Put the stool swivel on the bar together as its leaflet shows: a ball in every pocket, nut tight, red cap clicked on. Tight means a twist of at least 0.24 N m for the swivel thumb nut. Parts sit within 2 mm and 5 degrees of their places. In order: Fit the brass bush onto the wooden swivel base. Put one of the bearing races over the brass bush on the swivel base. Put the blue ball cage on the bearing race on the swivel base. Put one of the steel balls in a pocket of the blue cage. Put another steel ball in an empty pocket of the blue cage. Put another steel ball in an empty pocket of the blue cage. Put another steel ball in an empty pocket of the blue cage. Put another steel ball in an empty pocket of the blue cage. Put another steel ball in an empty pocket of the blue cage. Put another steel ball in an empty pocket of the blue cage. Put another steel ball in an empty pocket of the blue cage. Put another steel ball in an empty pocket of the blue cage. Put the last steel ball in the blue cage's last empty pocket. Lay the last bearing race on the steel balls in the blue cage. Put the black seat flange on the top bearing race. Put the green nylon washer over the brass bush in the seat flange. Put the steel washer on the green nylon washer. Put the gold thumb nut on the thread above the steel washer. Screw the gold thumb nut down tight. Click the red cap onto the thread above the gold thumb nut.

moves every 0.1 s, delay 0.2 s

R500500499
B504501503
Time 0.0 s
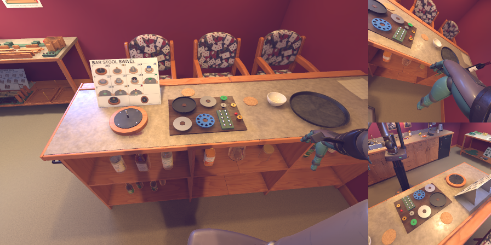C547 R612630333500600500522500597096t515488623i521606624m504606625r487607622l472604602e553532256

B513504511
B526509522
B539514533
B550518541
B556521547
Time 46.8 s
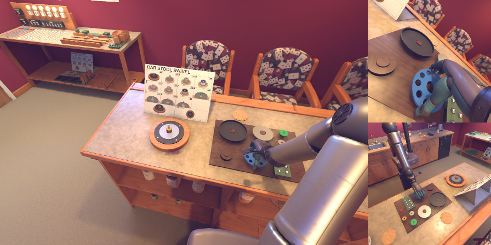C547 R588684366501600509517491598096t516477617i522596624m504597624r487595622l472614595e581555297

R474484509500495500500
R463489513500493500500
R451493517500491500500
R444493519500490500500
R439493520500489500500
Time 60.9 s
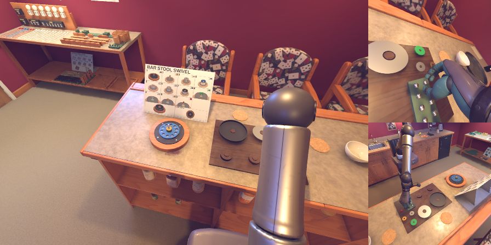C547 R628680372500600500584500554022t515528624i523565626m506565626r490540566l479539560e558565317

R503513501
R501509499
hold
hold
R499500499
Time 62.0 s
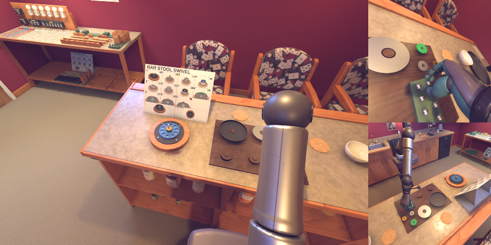C547 R629686373500600500584500554016t515531625i524562626m506561626r490540566l479539560e560568320

Rt501511497i499493498m500495497r500500497l501500498
R500497499t501515495i499491498m499493496
R500486499t500513495m499492496r500500497l501500497
R499474499t500510497i500497499r500500497l501500497
R495468500500499500500t499507498i500499500m500492497
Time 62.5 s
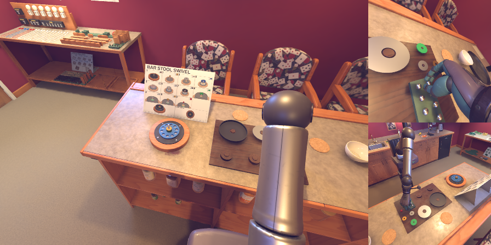C547 R629686373500600500584500554007t516535624i523555624m506560625r490540564l479539558e560568320

R489469502500497500500r500500497l500500498
R479476505500493500500m500493497r500500497l500500498
R469483508500490500500l500500498
R455490511500486500500r500501497l500501498
R445492514500483500500
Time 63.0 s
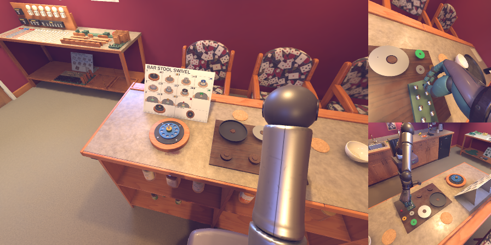C547 R626674374500600500582500557007t516535624i524554625m506560625r490540560l479539554e556561314

R438493517500481500500
R436493517500481500500t498508498r500501499l500501499
R436494517500481500500
R436493517500481500500
R436493517500480501500r499501499l500501499
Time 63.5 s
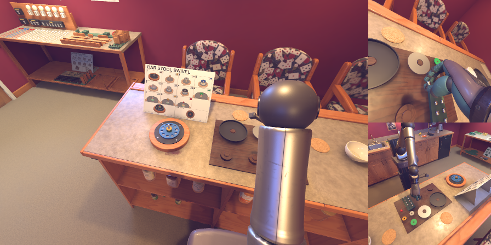C547 R602671381500600500566500575007t516535624i523554625m506560625r490541557l478540552e549555309

R436492517500480501500
R437493517500480501500
R436493517500480500500r500502500
R436493517500481500500
R436493516500481500500
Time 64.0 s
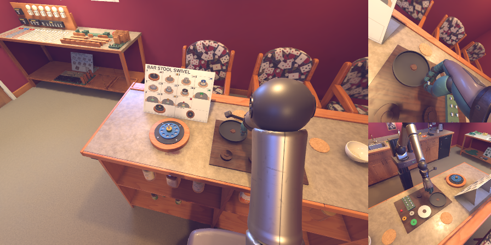C547 R574668389500600500540500591007t516535624i523554625m506560625r490542556l478542551e544552306

R436493516501481501500
R437493517501480501500
R437493517500480501500
R437493517500480500500
R437493516500480500500
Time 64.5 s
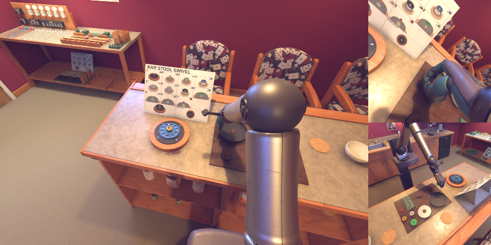C547 R546665397500600500512500599007t516535624i523554625m506560625r490543556l478542551e540552306

R436493516500481500500
R437492517501481501500
R436493517500481501500
R437493517500480501500
R438493516500481501500
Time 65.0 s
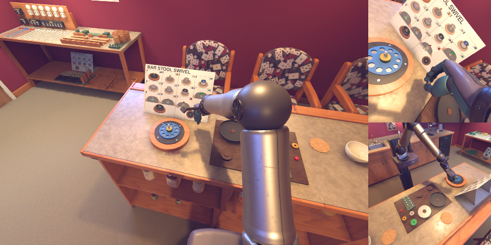C547 R517663405501600500482500598007t516535624i523554625m506560625r490543556l478542551e538556310

R443493514501482501500
R450494512501484501500i499499499
R462499509501488500500t498507497
R474505506500492500500
R485512503
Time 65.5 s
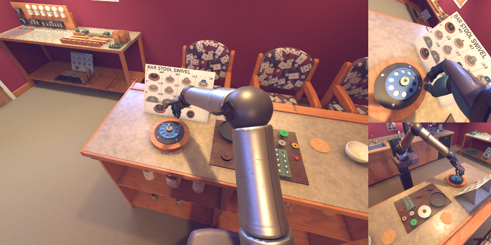C547 R491660412500600500455500589007t516535624i523554624m506560625r490543556l478542551e536565317

R494516501500498501500
R499513500
hold
R501501498
R501499498501500500500
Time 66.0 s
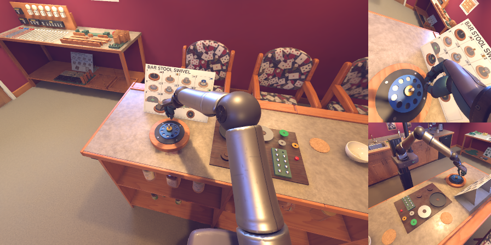C547 R484665415500600500448500586007t515535624i523554624m506560625r490543556l478542551e534571322

hold
hold
R501499499500500500500
hold
hold
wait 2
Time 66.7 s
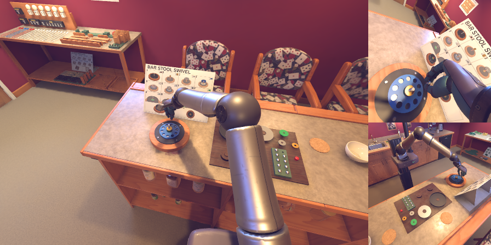C547 R484665415500600500448500586007t515535624i523554624m506560625r490543556l478542551e534571322

hold
R501498498
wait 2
R500508497
R498518497
R498527497
R499528498
R501526498
R501523498
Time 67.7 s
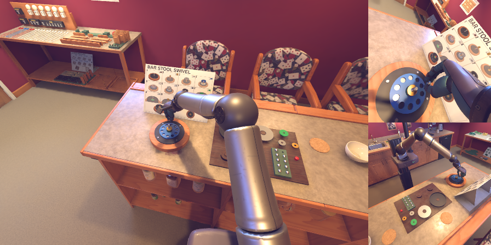C547 R483671414500600500448500586007t515535624i523554624m506560625r490543556l478542551e533573323

R501515498
hold
hold
hold
R501499499t499506499m500494498
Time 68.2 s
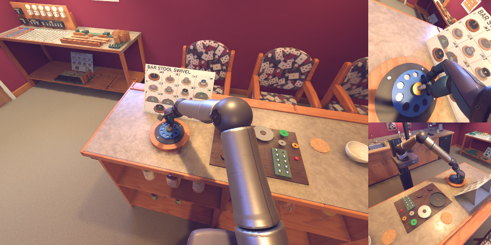C547 R483680414500600500448500586007t515535624i523554624m506560625r490543556l478542551e533578326

Rt500502500m500498499
Rt500499500i500501500m500501500
Rt500497499i500504500m500503500
Rt500495499i500506500m500505499
Rt500496500m500504500
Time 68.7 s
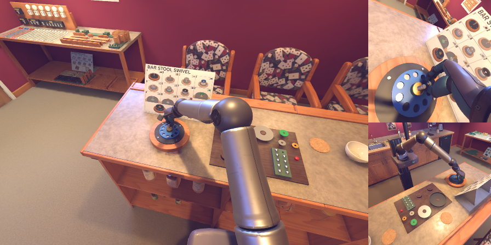C547 R483680414500600500448500586009t515533624i523554624m506561626r490543556l478542551e533578326

Ri501506501r500500503l500499501
Ri501505501r500498506l501498505
R501496499i501504501r500499504l501499504
R501484499i500503501r500498505l501498504
R502471498r500498503l500499504
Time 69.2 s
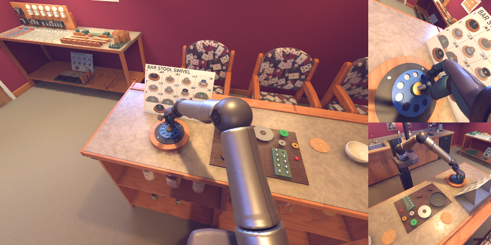C547 R483680414500600500448500586020t515529624i523563625m506565626r490542560l478540554e533578326

R505461497500501500500t500499500r500498503l500499504
R510461495500503500500r500500502
R518468493500505500500r500500502
R527477490500508500500
R541488486500512500500
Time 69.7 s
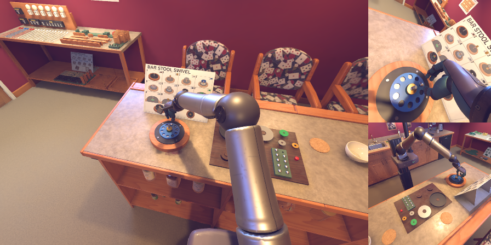C547 R485667413500600500450500587022t515528624i523565625m506565626r490540565l478539559e534571322

R552495482500515500500
R561500478500518500500
R564502477500519500500
R566503477500520500500
R567503477499520500500
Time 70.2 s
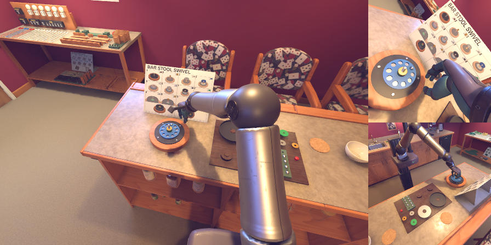C547 R505663407500600501469499595022t514528624i523565625m506565626r490540566l478539559e537560314

R567503477499520500500
R566502477500519500500
R566503477500519499500
R566503477500520499500
R566503477500520500500
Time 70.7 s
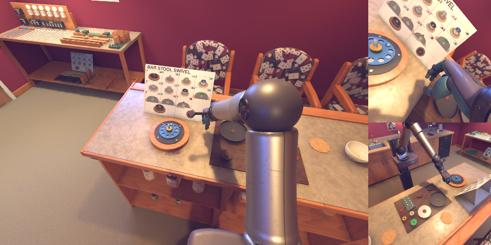C547 R533665397499600501498499600022t514528624i523565625m506565626r490540566l478539559e540552306

R566503477500520500500
R567503477500520500500
R567503477499520499500
R567503477499519500500
R566503477500519500500
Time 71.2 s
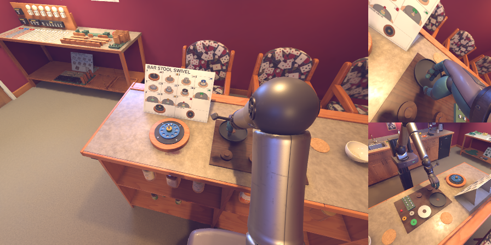C547 R562667388500600501529500596022t514528624i523565625m506565626r490540566l478539559e542549303

R567503477500520500500
R566503476500520499500
R566503476500520499500
R566503477500520500500
R566503477500520500500
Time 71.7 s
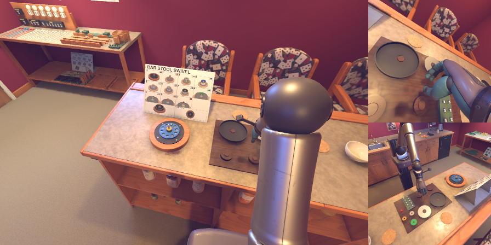C547 R591668378500600500556500583022t514528624i523565625m506565626r490540566l478539559e548550303

R565503478500519500500
R559504479500517499500
R550505482500515500500
R537510486500511500500
R526515491500508500500
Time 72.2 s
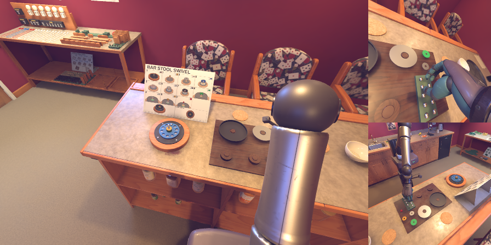C547 R619670368500600500577500564022t514528624i523565625m506565626r490540566l478539559e555553306

R514521494
R507523497500502499500
R501517498
hold
hold
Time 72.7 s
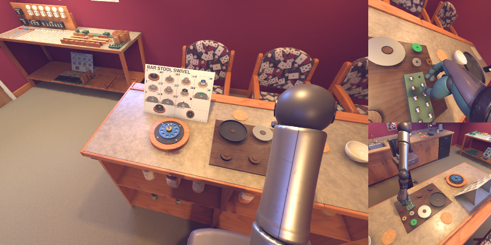C547 R627678365500600500583500556022t514528624i523565625m506565626r490540566l478539559e560559311

hold
hold
hold
hold
R500500499
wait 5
R499507500
R499513500
R499518500
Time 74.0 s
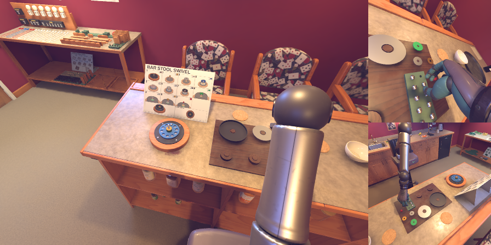C547 R627679365500600500583500556022t514528624i523565625m506565626r490540566l478539559e560560313

R500516499
hold
R500504498
hold
hold
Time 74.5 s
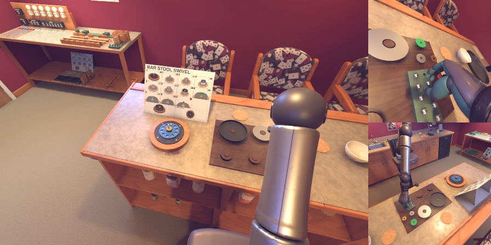C547 R627686366500600500583500557022t514528624i523565625m506565626r490540566l478539559e562564316

Rt501504500i500495500m500494500
hold
Ri500494500m500494500
Rt500503501i500495500m500495500
Rt500503501
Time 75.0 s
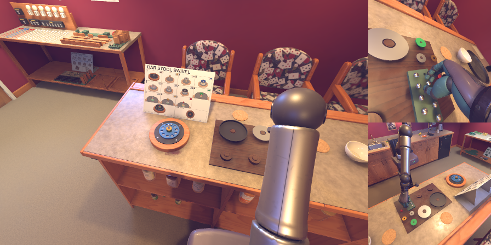C547 R627686365500600500583500556014t515531624i523561626m506560626r490540566l478539559e562564316

Rt499500500i500499500m500498499
Rt500505498i500498499m500496498r500500499
Rt501511496i499495498m500494497r500500497l501501498
Rt501514495i499494498m500493497
Rm500493496r500500497l501501497
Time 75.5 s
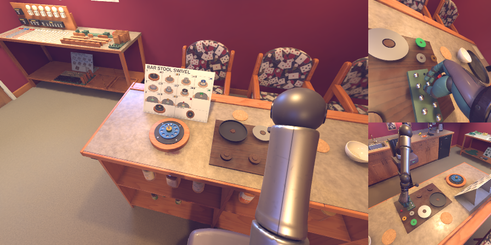C547 R627686365500600500583500556010t515532624i523556625m506558626r490540565l478539559e562564316

R500492499t500511497m500492497r500500497
R500480499t499508498i500497499m500493497l500500498
R497470500500499500500r500500497l500500498
R492467500500497500500i500498499l500500498
R482473502500494500500r500501497l500501498
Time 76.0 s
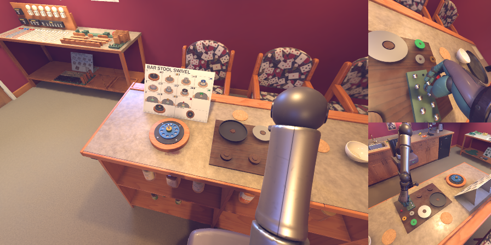C547 R627682365500600500583500556007t516534624i523554625m506558626r490540561l479540555e561563315

R473480504500491499500
R461487507500486499500r500501498l500501498
R449491509500482499500
R440493510500479499500
R436493511500478499500r500501499l500501499
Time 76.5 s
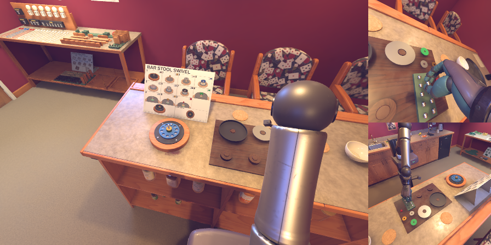C547 R616672368501600500574499567007t516534624i524554624m507558626r490541557l478541552e556555308

R434493511500477499500
R434493511500477499500
R435493511500477499500t500509497r499501499
R435493511500477499500
R435494510500477499500
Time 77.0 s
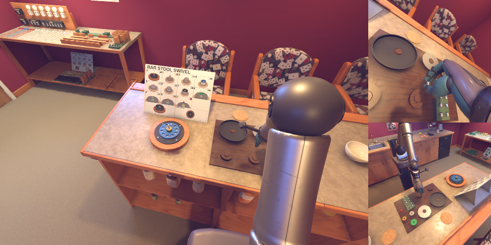C547 R588670373503600501548498588007t516534624i524554624m507558626r490542556l478542551e550548301

R435493510500477499500
R435493511500477499500
R435493511500477499500
R435493511500477499500
R436493511500477499500
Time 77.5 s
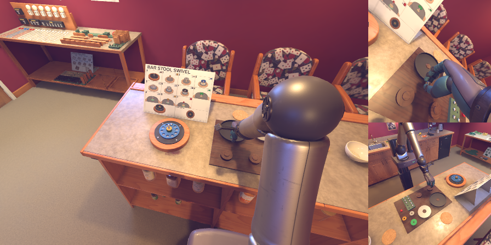C547 R560667379505600502515498599007t516534624i524554624m507558626r490543556l478542551e546546297

R436493510500477499500
R436493510500477499500
R436493510500477499500
R436493511500477499500
R436493511500477500500
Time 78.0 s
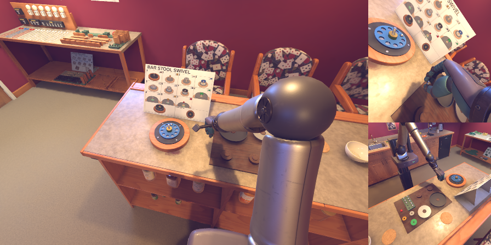C547 R531664384507600503480498598007t516534624i524554624m507558626r490543556l478542551e544546298

R436493511500477500500m499492497
R436493510500477499500t500511497m499491496
R435493510501477499500t500509498m499492497
R438493510501478499500i499499500
R444494509500480500500
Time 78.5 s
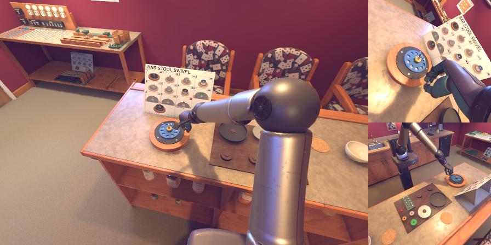C547 R503661390507600505447499585007t516534624i524554624m506558626r490543556l478542551e545551304

R455497507500484500500t499509497m500492496
R468502505500488500500
R480509502500492500500
R490515500
R496515499
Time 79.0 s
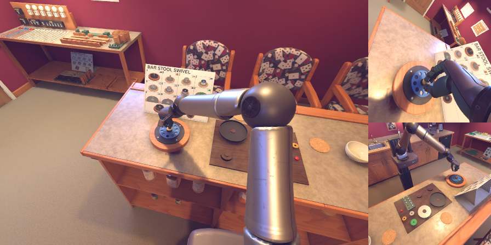C547 R481661394507599507427500568007t516534624i523554625m506558626r490543556l478542551e544559313

hold
R500503499
Rt498508497
hold
hold
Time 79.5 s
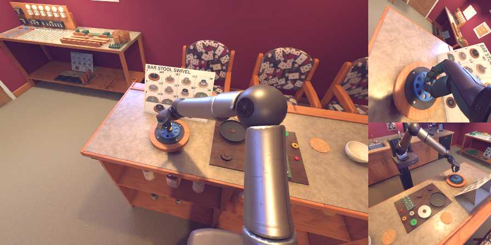C547 R479665394507600507425500566007t516534624i523554625m506558626r490543556l478542551e543562316

hold
hold
R502498498
hold
hold
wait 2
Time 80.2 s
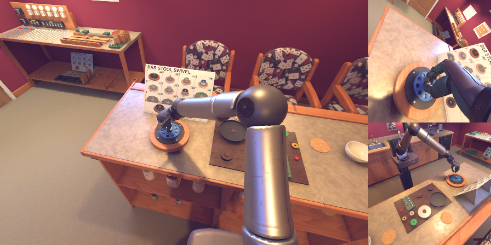C547 R480665394507600507425500567007t516534624i523554625m506558626r490543556l478542551e543562316

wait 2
R500509499
R499519499
R499527498
R500528499501500500500
R501527498
R501523498
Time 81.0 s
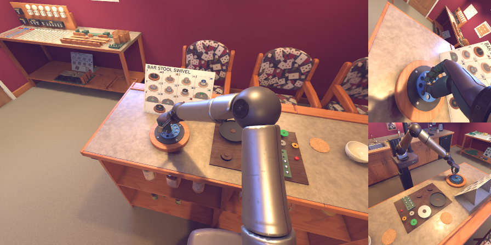C547 R479672394507600507425500566007t516534624i523554625m506558626r490543556l478542551e542565318

R501515498
R501506499
Rt497509498m500493497
hold
hold
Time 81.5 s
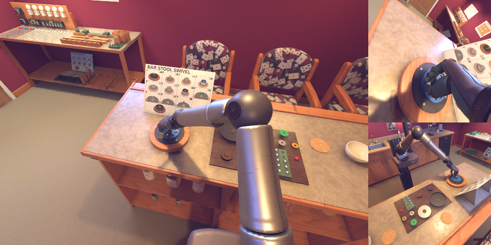C547 R479680394507599508425500566007t516534624i523554625m506558626r490543556l478542551e540569322

Rt499505499m500496499
Rt501500500i500501500m500499500
Rt501498499i500502500m500502499
Rt501496499i500505500m500504499
Rt500494499i500510500m500507499r500499502l500499501
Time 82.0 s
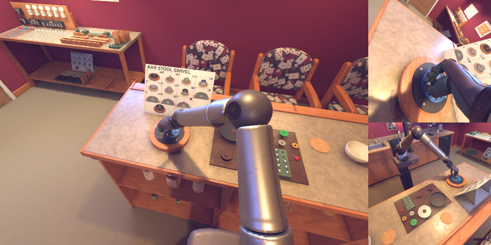C547 R479680394507599508425500567009t515532625i523554624m506559627r490543556l478542551e540569322

Rt500496500i501512501r501497503l501498505
Rt500499501r500498506l500499503
Ri501507501m500501500r500499504l501498505
R501492498l501499504
R501478499r500500502
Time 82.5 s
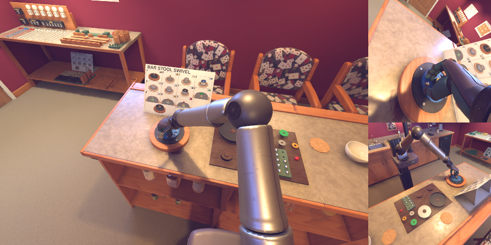C547 R479680394507599508425500567023t515528624i523565625m506566625r490540560l478541555e540569322

R503465498i500501501r500500502
R507459497500502500500i500498500r500500502l500500502
R515464495500505500500i500497500r500500502
R523472493500508501500i500497500r500500502
R535483491500512501500r500500502
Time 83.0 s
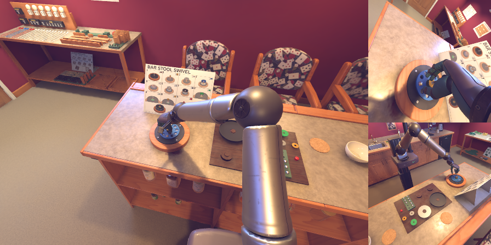C547 R480669394507599508426500567023t515528625i524568626m506566625r490540564l479539559e542564318

R547493488500517501500
R558499486500520501500
R564502484500523501500
R567502483500524501500
R567503483500524501500
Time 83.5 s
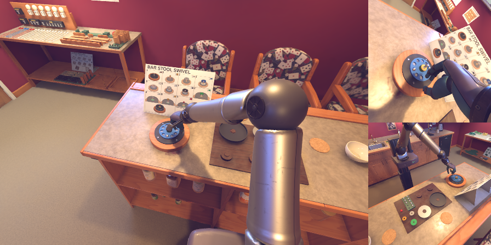C547 R498663389507600506443498582022t515528625i524566626m506566625r490540566l478539560e544554308

R567502483500523501500
R567503483500523502500
R567503483500524501500
R567503483500524501500
R567503483500524501500
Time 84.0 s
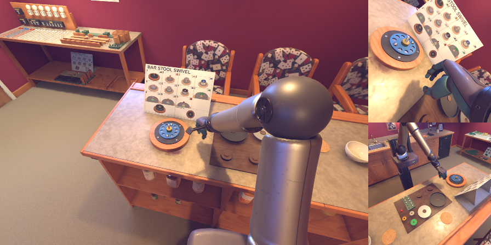C547 R527665382506600504476497597022t515528625i524566626m506566625r490540566l478539560e544547299

R567502484500524501500
R568503483500524501500
R567503483500524501500
R567503483500524501500
R567503483500523501500
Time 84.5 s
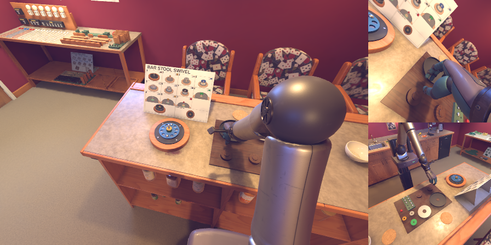C547 R556667375505600502513497599022t515528625i524566626m506566625r490540566l478539560e544544295

R567503483500523501500
R567503483500524501500
R567503483500524501500
R567503483500524501500
R567503483500524501500
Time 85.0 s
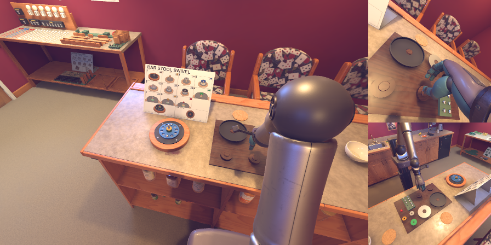C547 R585668368503600501547498588022t515528625i524566626m506566625r490540566l478539560e548545297

R567503483500524502500
R563503484500522501500
R557504485500520501500
R545507488500516500500
R533513491500512500500
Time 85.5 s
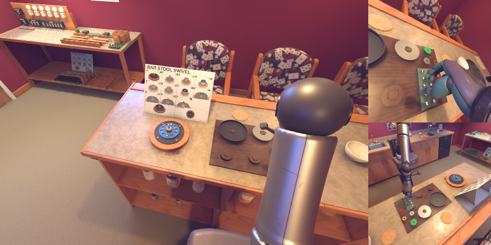C547 R614670361500600500575500566022t515528625i524566626m506566625r490540566l478539560e554549302

R521519494500507500500
R510523497
R504520498
hold
hold
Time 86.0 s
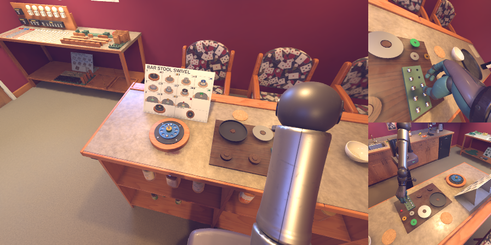C547 R626677358500600500583500555022t515528625i524566626m506566625r490540566l478539560e559556308

R499500499
R499500499500501500500
hold
hold
hold
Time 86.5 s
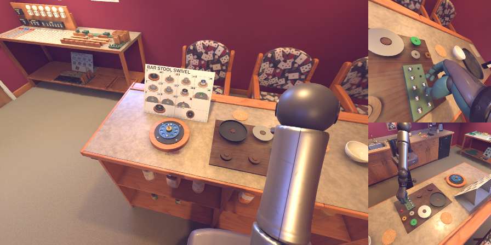C547 R625679358500600500584500555022t515528625i524566626m506566625r490540566l478539560e560557310

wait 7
R500507499
R499513499
R499518499
R500516499
R500511499
